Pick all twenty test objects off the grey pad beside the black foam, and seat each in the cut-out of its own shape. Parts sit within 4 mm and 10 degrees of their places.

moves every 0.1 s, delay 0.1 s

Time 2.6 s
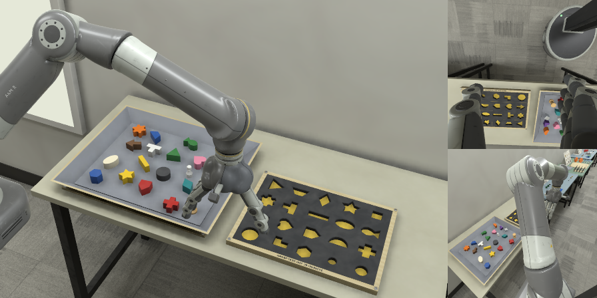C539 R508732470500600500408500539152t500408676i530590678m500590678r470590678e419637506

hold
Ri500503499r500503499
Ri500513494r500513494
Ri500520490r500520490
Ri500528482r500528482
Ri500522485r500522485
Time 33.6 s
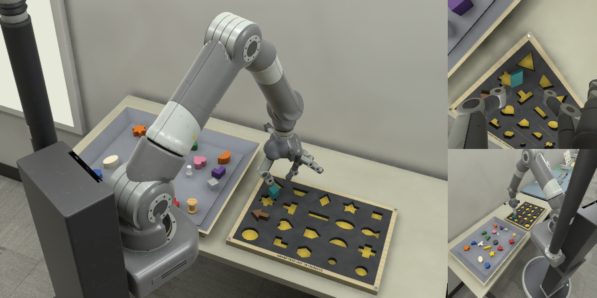C539 R549787562503600502591496541040t500467676i530625657m500531678r470624657e509641512

R493505501500499500500
R496505500
R499503500
hold
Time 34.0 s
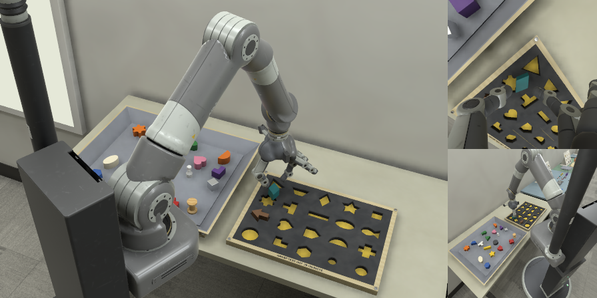C539 R547789563503600502591496541040t500467676i530625657m500531678r470624657e508641513

R500501500
hold
hold
hold
hold
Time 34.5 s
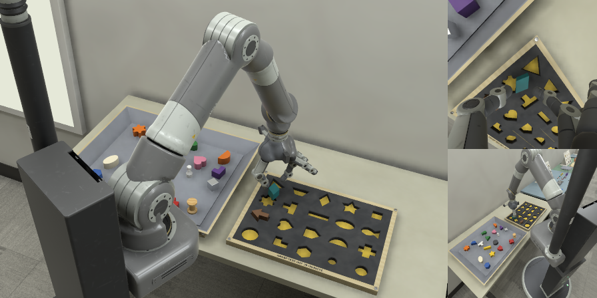C539 R547789563503600502591496541040t500467676i530625657m500531678r470624657e508641514

R500503500
R500507500
R500513500
R500518500t500505500m500495500
R501516500t500506500
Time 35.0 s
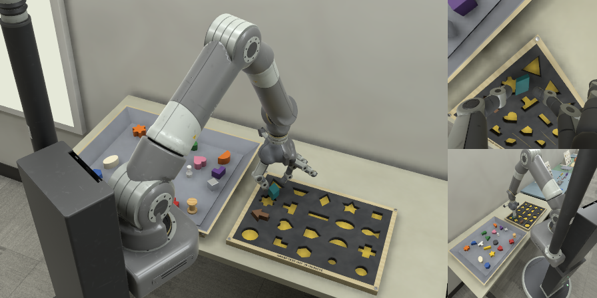C539 R547793563503600502591497541040t500467676i530625657m500531678r470624657e510645516

R501511500m500495500
Rt500506500m500495500
Rt500506500m500495500
R500500500t500503500m500495500
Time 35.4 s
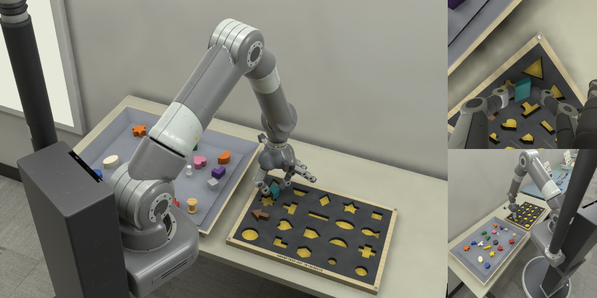C539 R547797563503600502591496541028t500473676i530625657m500525678r470624657e511647517

R500500500t500503499i500499501m500495498r500499501
R500498500t500505498i500493506m500492497r500494505
R500494500r500493506
R500487500t500507498i500493506m500491497r500493506
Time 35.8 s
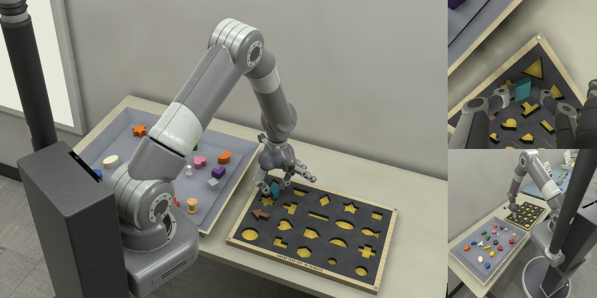C539 R547797563503600502591496541026t500475676i530622660m500524678r470621660e511646517

R502481500i500492506r500492506
R508479499500501500500t500506498i500492506r500492506
R516483498500503500500i500492506r500493505
R529490498500506500500i500493505r500493504
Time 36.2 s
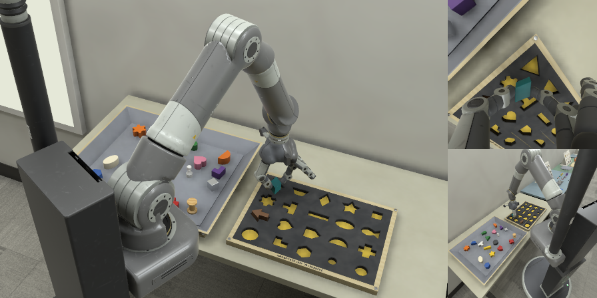C539 R550789563504600502591496540026t500475676i530612667m500524678r470612667e510642513

R540496497499508501500
R549499496499509501500i500499501r500496502
R553500496500510500500r500494503
R551502496501509499500
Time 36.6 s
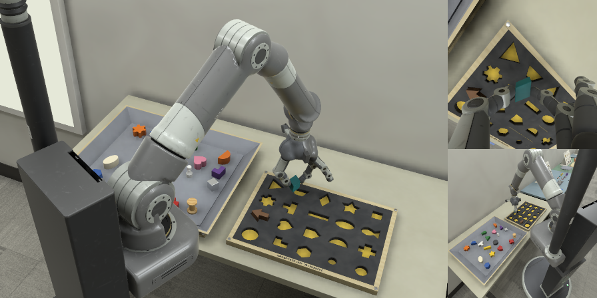C539 R568787561503600500596497528026t500475676i530608670m500524678r470606671e518648512

R545505496501508499500i500502498r500495503
R534509497500507500500
R523513499500505500500
R512515500
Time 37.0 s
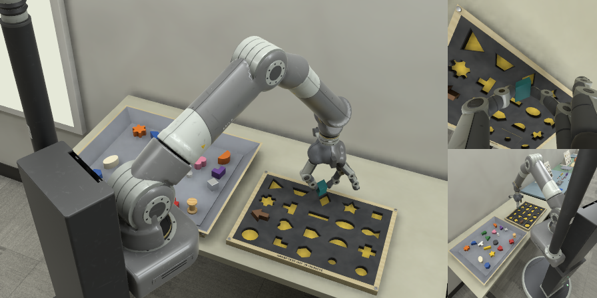C539 R586790559502600500599498517026t500475676i530606671m500524678r470601674e526658512

R505514499
R501509500
R500504500
hold
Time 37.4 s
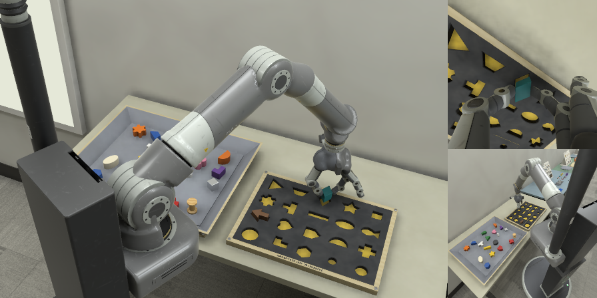C539 R589795559503600500599497516026t500475676i530605672m500524678r470600674e528661512

hold
R500500500
hold
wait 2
R499501500500501500500
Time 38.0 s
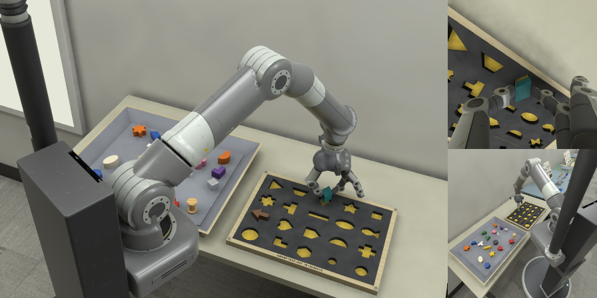C539 R589795558503600501599497516026t500475676i530605672m500524678r470600674e528661512

R498504500500502500500
R498506500
R500507500
R500507499
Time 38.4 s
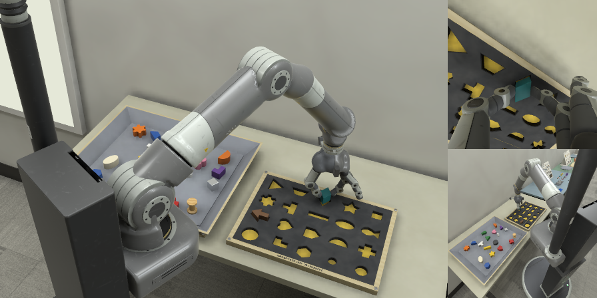C539 R588798559503600501599497514026t500475676i530605672m500524678r470600674e528662513

R500507499
R500504500
R500502500
hold
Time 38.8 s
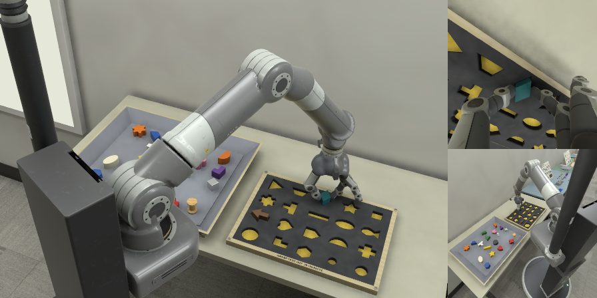C539 R588800558503600501599497514026t500475676i530605672m500524678r470600674e528664514

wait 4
Rt500503499i500503498m500495499
R500501500t500499500i500501500m500499500
Rt500498500m500501500
Rt500497500m500503500
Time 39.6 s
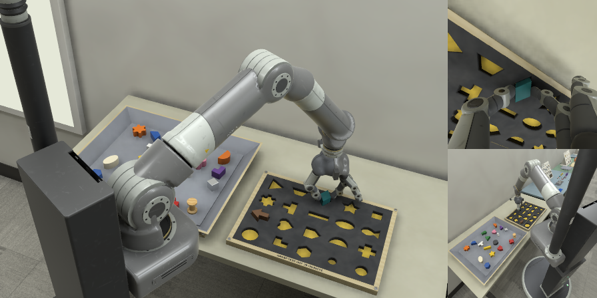C539 R588800558503600501599497514028t500475676i530605672m500526679r470600674e528664513

R500499500t500496500m500504499
R500495500t500498500m500499499r500502499
R499487501t500491500i500506496m500507500r500508495
R495480502t500488500i500513491m500509500r500516490
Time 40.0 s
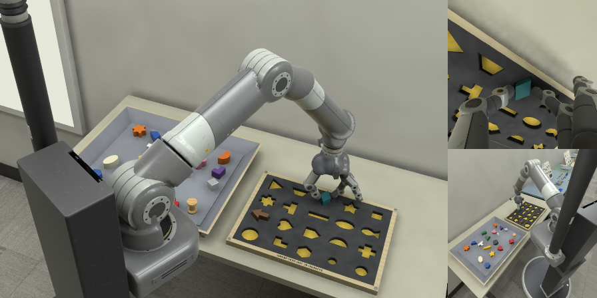C539 R588797559503600501599497514034t500471676i530606671m500528678r470602673e528662513

R487479504i500515489r500516489
R478482508500499500500i500510492r500515489
R465489512500498500500t500497500i500507494r500510492
R454496516500497500500i500505495
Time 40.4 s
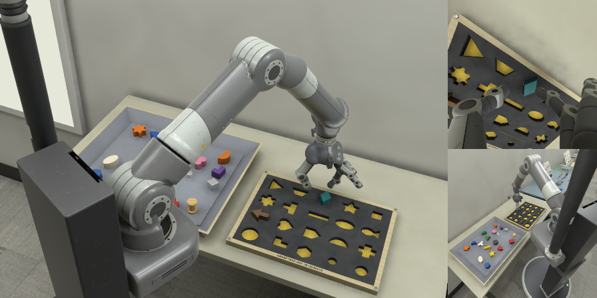C539 R578790562504600501599496515053t500461676i530620661m500537678r470621660e521653514

R447499519499497500500r500504497
R445499520499498500500i500503497
R444500520500498500500
R444500519500497501500
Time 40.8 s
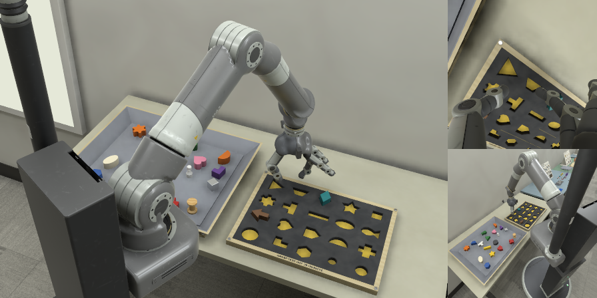C539 R554789572504600501598496519053t500461676i530624657m500537678r470625657e508647520

R445500519500497501500
R445500520500497500500e474494510
R444500520500497500500
R444500520500497501500
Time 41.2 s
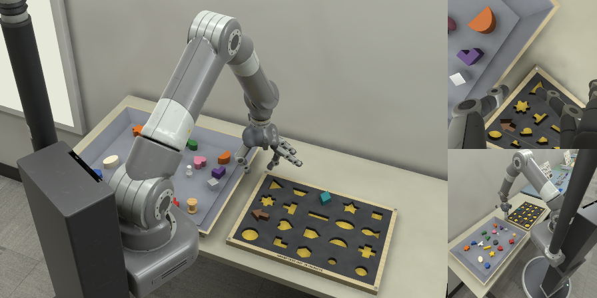C539 R529789582504600501597496524053t500461676i530624657m500537678r470625657e496644525

R444500519499497501500
R444500520500497500500
R444500520500497500500
R444500519500497500500
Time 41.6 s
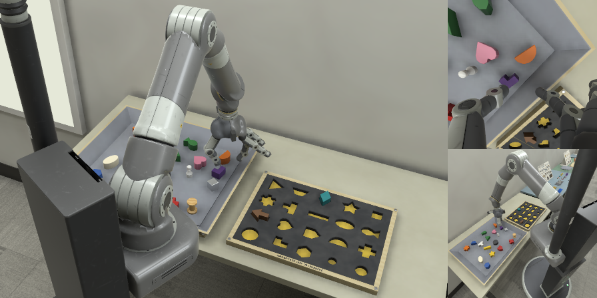C539 R504789591504600501596496528053t500461676i530624657m500537678r470625657e482644530

R445500519500497500500
R444500520500497501500
R445500519500497501500
R448500519500498500500
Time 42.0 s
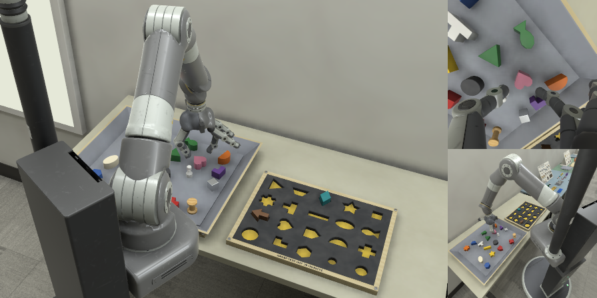C539 R480789601503600501595497532053t500461676i530624657m500537678r470625657e468646535

R455501516500498500500
R464503512500498500500
R477505508
R488506504501499500500
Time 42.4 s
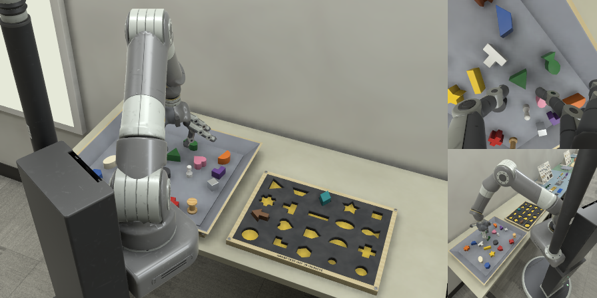C539 R463791607504600500594496534053t500461676i530624657m500537678r470625657e459650538

R495504502
R499502501
R500501500
hold
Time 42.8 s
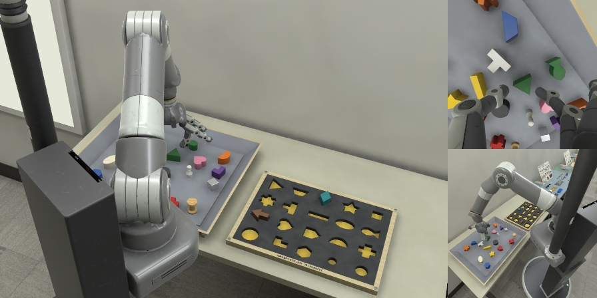C539 R462792607504600501594496535053t500461676i530624657m500537678r470625657e458651538

hold
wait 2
R500503499
R500506499
R500511499
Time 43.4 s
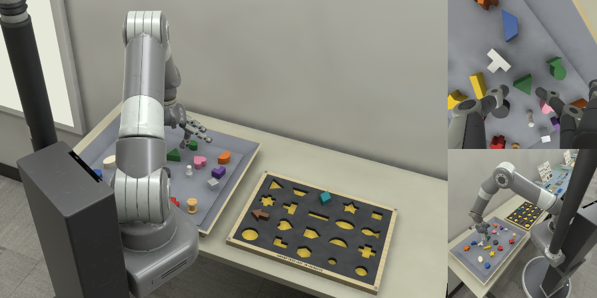C539 R462793607504600501594496535053t500461676i530624657m500537678r470625657e458652539

R501514500t500504500m500496500
R501513500t500505500m500495500
R500508500t500505500m500495500
R500504499t500505500m500495500
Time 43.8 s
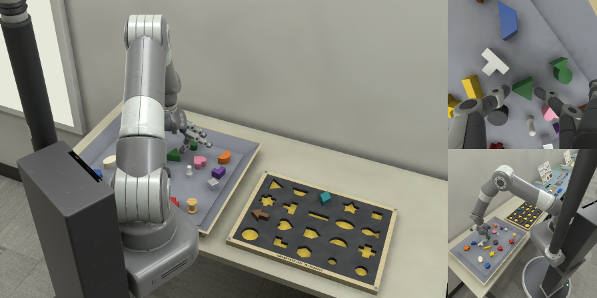C539 R462799607504600501594496535045t500464676i530624657m500533678r470625657e458655541

Rt500505500m500495500
Rt500505500m500495500
R500499500t500501499m500498499
R500497500t500504499i500496504m500493498r500497503
R500494500i500493506m500492498r500493506
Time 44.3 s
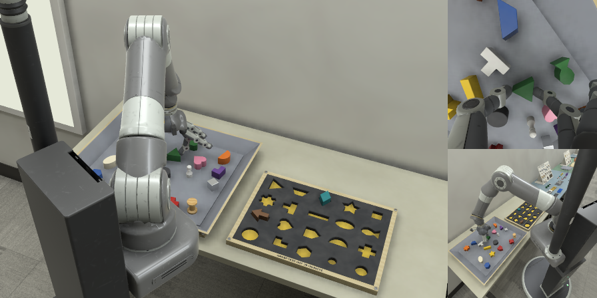C539 R462799607504600501594496535041t500467676i530624657m500531678r470625657e458655541

R501487500t500505499i500493506r500491508
R503480499500499500500i500492506r500492507
R510476496i500492506r500493505
R519478493500498500500i500492506r500495504
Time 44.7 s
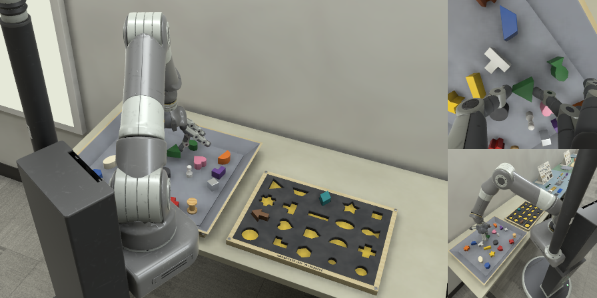C539 R463792607504600502593496536039t500467676i530616664m500530678r470616665e459650537

R533486488499497500500i500492505r500496502
R546493484499496501500i500492505r500495503
R555497481500495501500
R559499479500494500500t500505499i500493504r500494503
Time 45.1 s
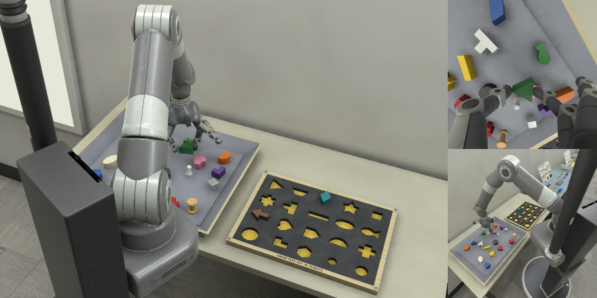C539 R480787600503600502591497541039t500467676i530606670m500530678r470609669e471644532

R560500478499494500500
R560500479499495500500r500494503
R561500479500495500500i500498501r500495502
R561500478500495500500
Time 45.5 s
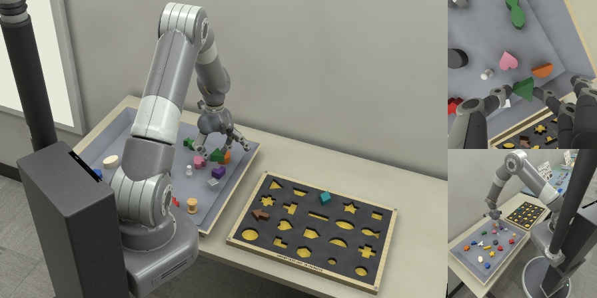C539 R506787590503600502587497549039t500467676i530601673m500530678r470603672e487642527

R560500478500495499500e538501485
R560500479500495499500e537503484
R556501480500495500500e533505486
R550504482500495500500
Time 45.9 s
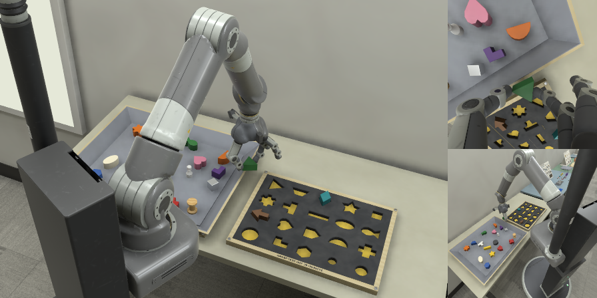C539 R533787580503600502583496556039t500467676i530600674m500530678r470600673e503643520

R538509487500496500500
R525514491
R513515495500499499500
R505514498
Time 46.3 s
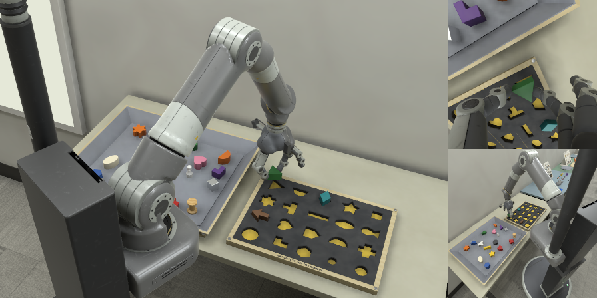C539 R548792574502600502580497560039t500467676i530600674m500530678r470600673e511648518

R501509500
R500504500
R500501500
hold
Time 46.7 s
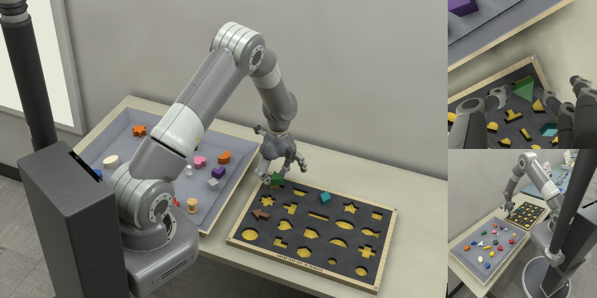C539 R548795574503600502580496560039t500467676i530600674m500530678r470600673e512650519

hold
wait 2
R500502500
R500504499
R500506499
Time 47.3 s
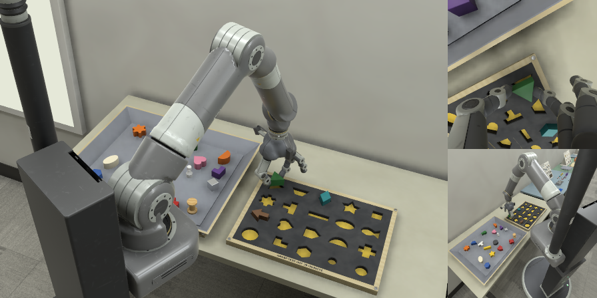C539 R548796574503600502580496560039t500467676i530600674m500530678r470600673e512651519

R500507500
R500507500
R499507500
R499505500
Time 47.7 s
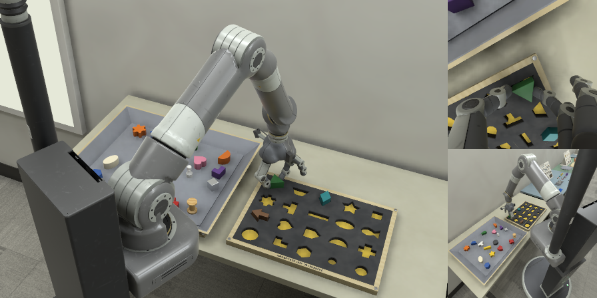C539 R548799574503600502580496560039t500467676i530600674m500530678r470600673e513653521

R500502500
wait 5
R500501500t500503499m500496499
Rt500501500m500499500
Rt500498500m500502500
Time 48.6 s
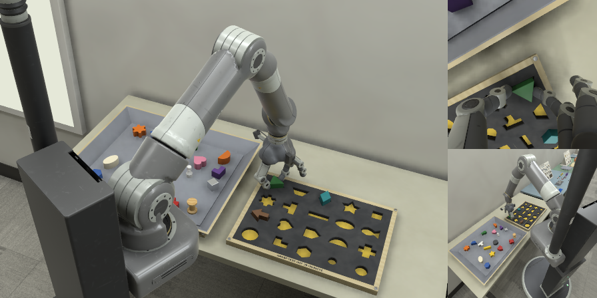C539 R548800574503600502580496560040t500467676i530600674m500530678r470600673e513653521

Rt500497500m500503500
R500499500t500495500m500504500
R500496500t500495500
R498487500t500496500i500502499m500503500r500502499
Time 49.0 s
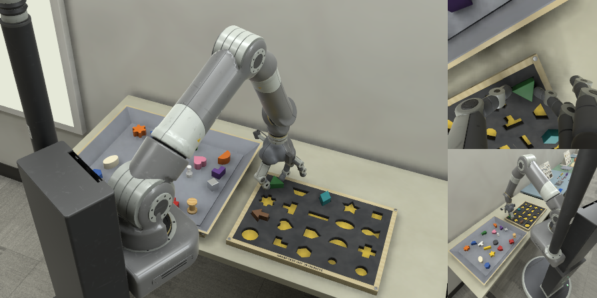C539 R548799574503600502580496560046t500464676i530600674m500534678r470600673e513652521

R495478500t500504500i500524483m500495500r500525483
R485474502t500508500m500493500
R475474504t500503500i500517488m500495499r500518488
R461480506t500502500i500508494m500497500r500507494
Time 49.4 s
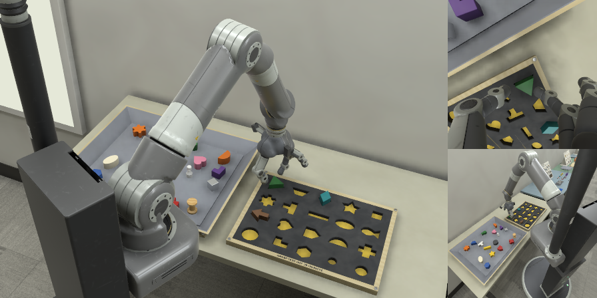C539 R543790575503600503580496560040t500467676i530620660m500530678r470620660e507644518

R450488507t500505500m500495500
R443495508t500505500
R440499509m500495500
R439500509t500501500m500499500r500501500
